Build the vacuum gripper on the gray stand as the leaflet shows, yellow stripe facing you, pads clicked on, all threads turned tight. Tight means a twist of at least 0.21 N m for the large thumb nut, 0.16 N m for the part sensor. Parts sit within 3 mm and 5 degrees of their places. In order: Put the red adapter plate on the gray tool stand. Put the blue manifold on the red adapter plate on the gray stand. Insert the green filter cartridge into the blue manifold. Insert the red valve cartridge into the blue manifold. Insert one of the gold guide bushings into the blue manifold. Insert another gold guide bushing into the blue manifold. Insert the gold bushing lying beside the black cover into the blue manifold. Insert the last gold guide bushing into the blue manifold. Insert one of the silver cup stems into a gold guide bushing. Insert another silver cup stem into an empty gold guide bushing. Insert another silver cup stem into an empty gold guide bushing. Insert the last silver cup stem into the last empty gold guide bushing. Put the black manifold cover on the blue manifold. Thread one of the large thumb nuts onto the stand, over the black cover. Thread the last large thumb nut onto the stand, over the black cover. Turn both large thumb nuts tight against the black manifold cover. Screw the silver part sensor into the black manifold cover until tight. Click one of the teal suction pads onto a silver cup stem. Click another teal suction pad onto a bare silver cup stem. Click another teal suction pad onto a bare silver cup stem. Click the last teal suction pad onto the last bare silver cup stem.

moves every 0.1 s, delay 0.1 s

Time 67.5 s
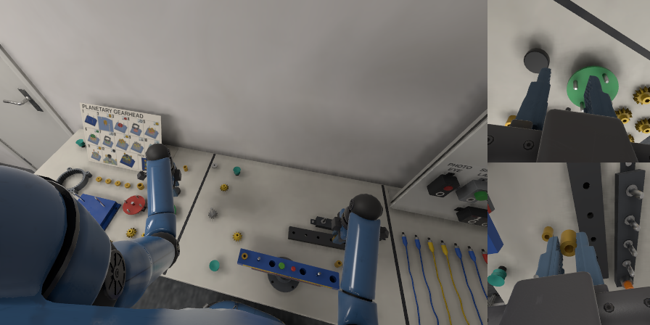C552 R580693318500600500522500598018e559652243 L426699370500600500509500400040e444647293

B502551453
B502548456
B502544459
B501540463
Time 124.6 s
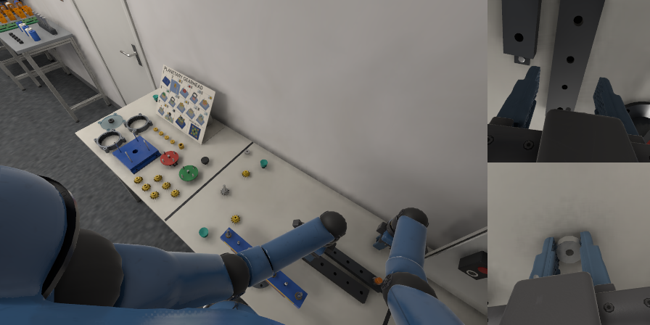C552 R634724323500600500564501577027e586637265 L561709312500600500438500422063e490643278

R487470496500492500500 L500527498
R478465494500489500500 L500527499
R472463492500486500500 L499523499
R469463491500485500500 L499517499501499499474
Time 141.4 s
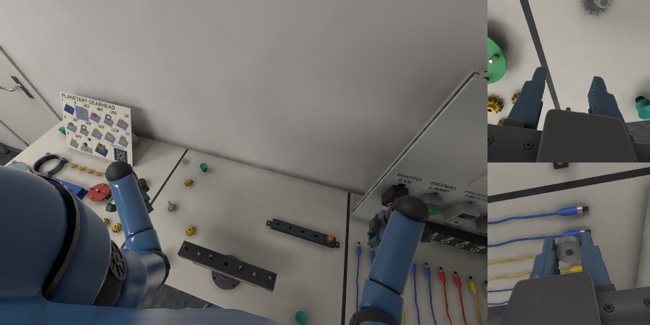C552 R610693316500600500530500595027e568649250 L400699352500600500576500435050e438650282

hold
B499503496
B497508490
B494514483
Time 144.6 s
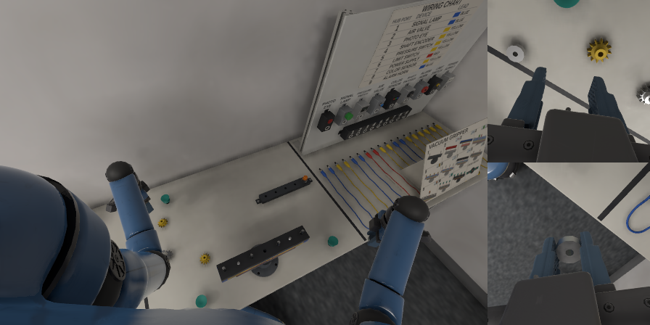C552 R610693316500600500530500595027e568649250 L400699351500600500576500435050e438650282

L491501504500496500500
L483501509500492500500
L475503513500489500500
L470507516500487500500
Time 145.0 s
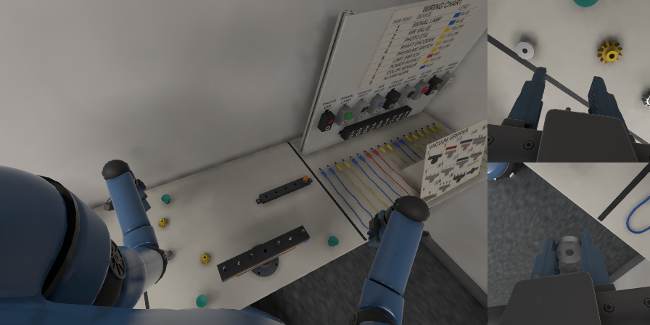C552 R610693316500600500530500595027e568649250 L393700355500600500583500444050e434648287

L469511517500486500500
L472514515500486500500
L480514510500489501500
L489512505500493501500
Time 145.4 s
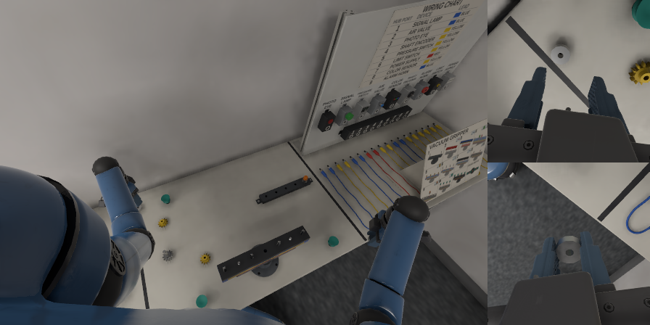C552 R610693316500600500530500595027e569649249 L382706361500600500592500461050e427643295

L496506502500496500500
L500501500
hold
hold
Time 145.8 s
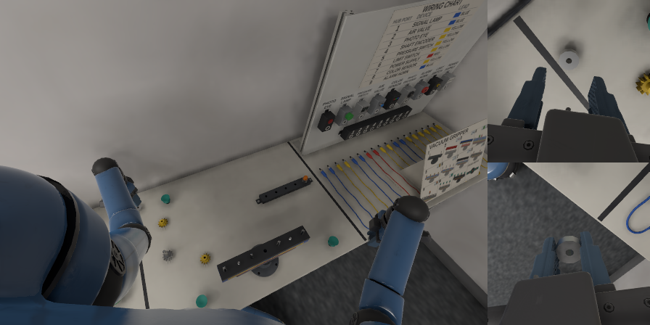C552 R610693316500600500530500595027e568649250 L380708362500600500594499465050e425642297

L500510500
L500521500
L500526501501501501500
L500527501
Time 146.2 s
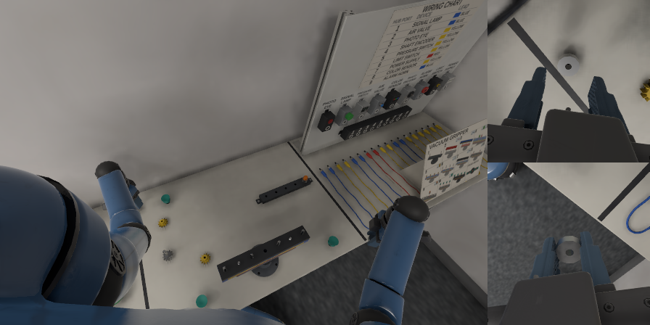C552 R610693316500600500530500595027e569649250 L381716362500600500593500464050e425641297

L500523500
L500517500500500500467
L500510500
L500505500
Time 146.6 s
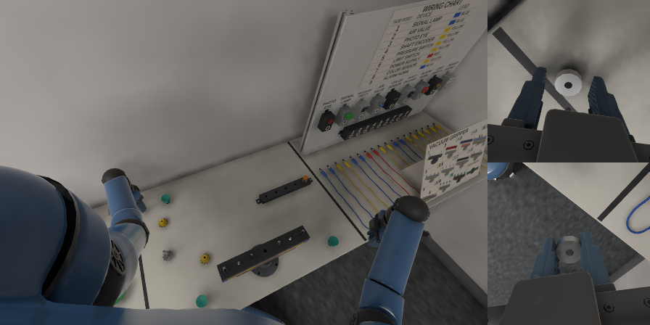C552 R610693316500600500530500595027e568649249 L381724362500600500593500464048e423639300

L500502500
hold
hold
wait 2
L501488499500498500500
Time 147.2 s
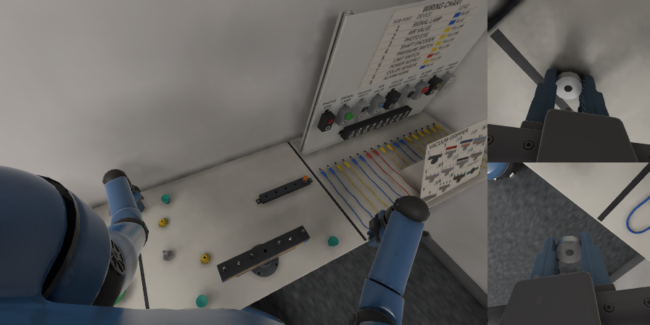C552 R610693316500600500530500595027e568649249 L381725362500600500593500464028e423639300

L503476498500495500500
L509469494500489500500
L516466490500485500500
L522467487500483500500
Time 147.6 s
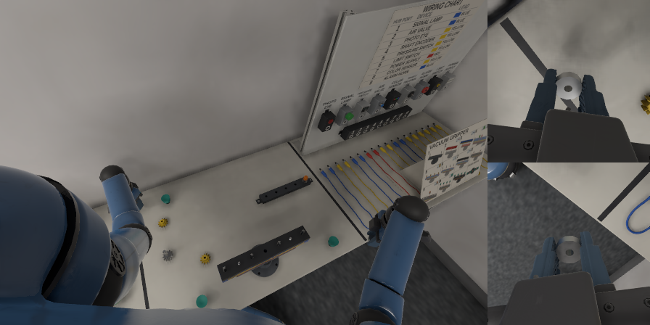C552 R610693316500600500530500595027e569649249 L383714360499600501597501476028e429644293

L527471484500481499500
L531476482499481499500
L533479481499482499500
L534483480500481499500
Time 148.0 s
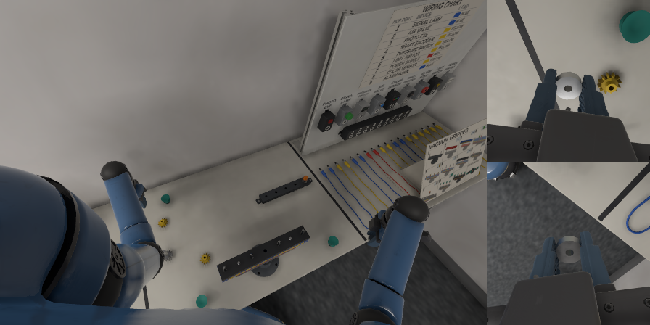C552 R610693316500600500530500595027e568649250 L396702354499600501600501503028e437650283

L536486479500481499500
L537488478499481500500
L537491478499481500500
L537493478500482499500
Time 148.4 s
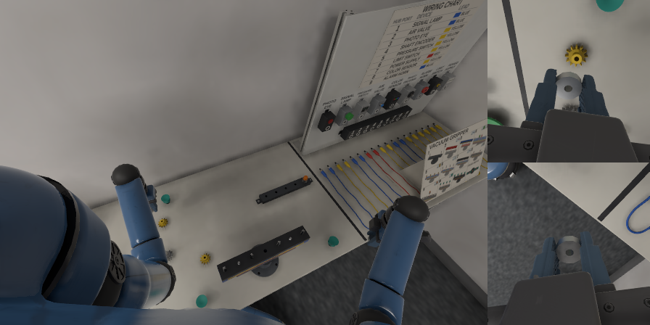C552 R610693316500600500530500595027e568649250 L411695344499600500595501532028e446653271

L537494478500482499500
L538495478500481499500
L538497478500481499500
L538498478500481499500
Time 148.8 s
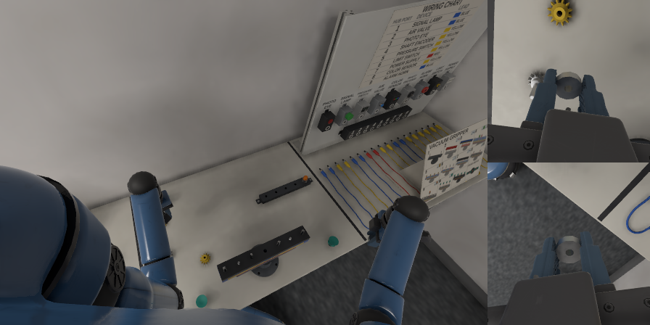C552 R610693316500600500530500595027e568649250 L428693335499600501582500557028e451654258

L538499478500481499500
L538499478500482499500
L537500478500482499500
L537501478500481499500
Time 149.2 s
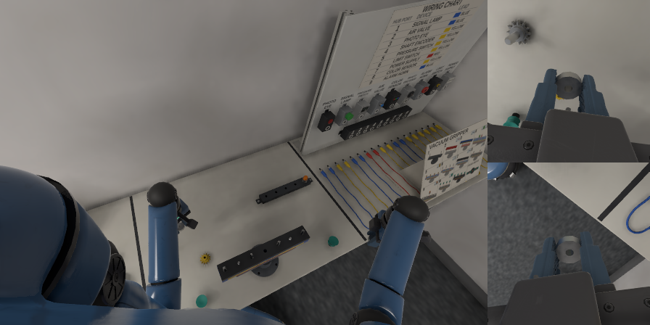C552 R610693316500600500530500595027e568649250 L445692325499600501563500578028e451653246

L538502478500481499500
L537502479500482499500
L535502480499483499500
L528502484499487499500
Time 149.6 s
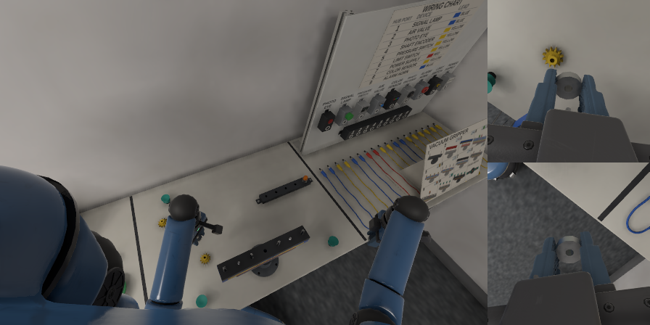C552 R610693316500600500530500595027e568649250 L461693315499600501538500592028e446651238

L519502489500491500500
L509501495500495500500
hold
L500500500
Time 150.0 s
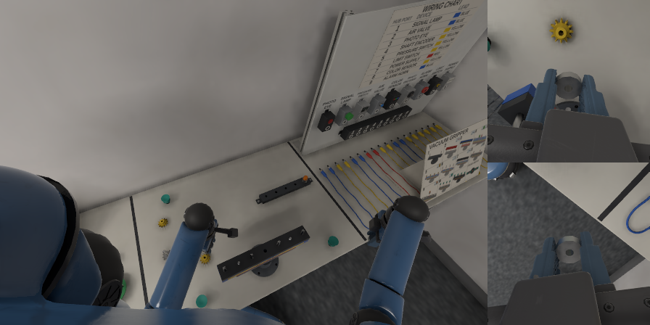C552 R610693316500600500530500595027e568649250 L468693311499600500527500596028e443651237

hold
hold
B501497506
B503493516
B506488528
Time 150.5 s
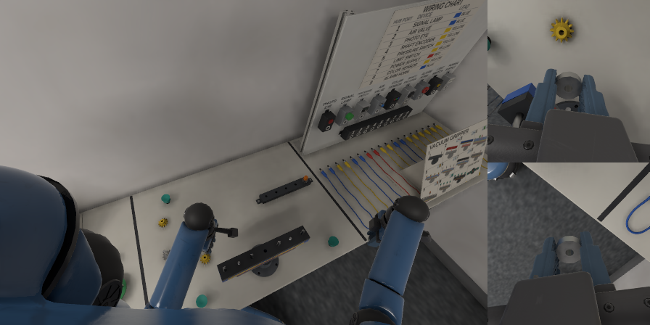C552 R611693316500600500530500595027e569649250 L469693311499600500527500596028e444651237

B509483539
B511478549
B512475557
B514473564
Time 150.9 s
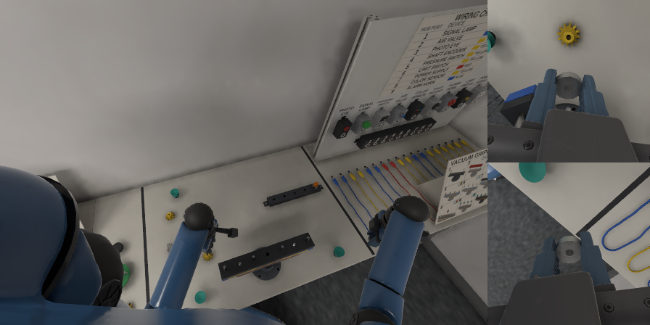C552 R610693316500600500530500595027e570649251 L468693311499600500527500596028e445651236

B516471570
B516469574
B516469575
B517469575
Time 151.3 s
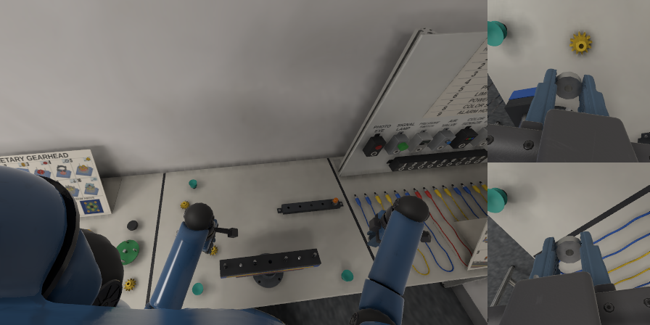C552 R610693316500600500530500595027e570649252 L468693311499600500527500596028e445651236

B517469573
B515471569
B514473564
B512476556
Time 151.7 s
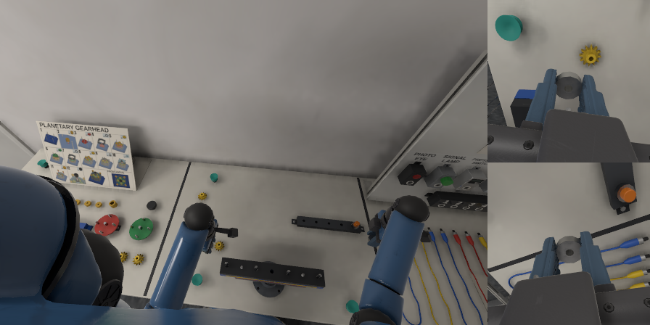C552 R610693316500600500530500595027e569649252 L468693311499600500527500596028e444651236

B510480548
B508484538
B506489527
B503494515
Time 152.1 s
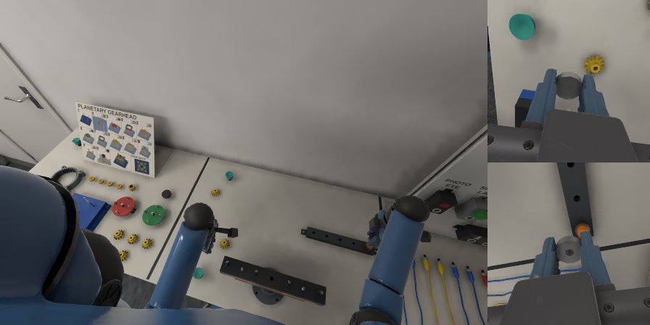C552 R610693316500600500530500595027e568649250 L468693311499600500527500596028e443651237

hold
hold
hold
hold
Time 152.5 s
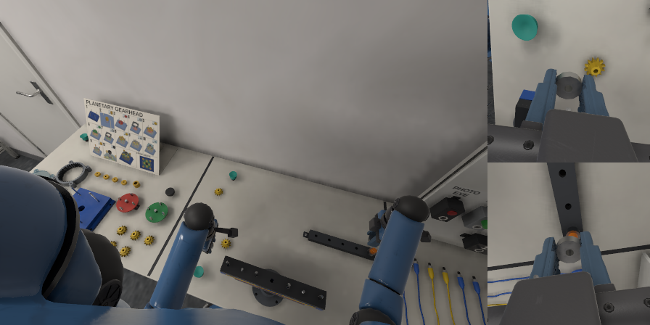C552 R610693316500600500530500595027e569649250 L468693311499600500527500596028e443651237

hold
hold
R490498494500493500500 L504490498500496500500
R478496487500484500500 L508480495501492500500
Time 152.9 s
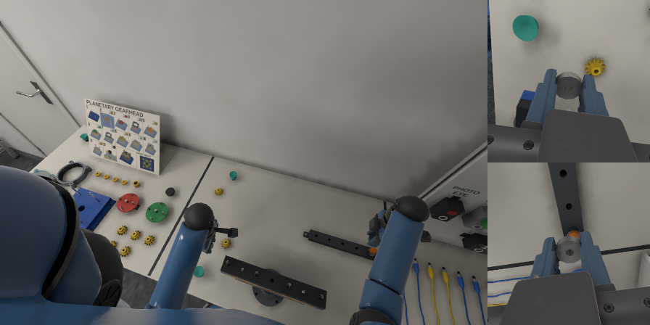C552 R610693316500600500529500596027e567649248 L468693311499600500526500597028e443651237

R467494480500477500500 L513478491503489498500
R460491475500471500500 L519480488505488496500
R458491474502469499500 L526484484505487495500
R457491475504468498500 L531488480503485494500
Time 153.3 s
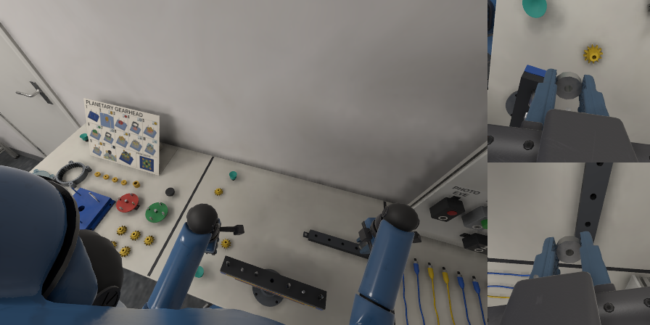C552 R595690307501600501490499600027e558653235 L476684307502600506509494599028e437650237

R457492475504468498500 L535494478500484495500
R457493475503468498500 L537500477498484496500
R457493475501468499500 L533507479496485499500
R456493474500468499500 L527511482494487501500
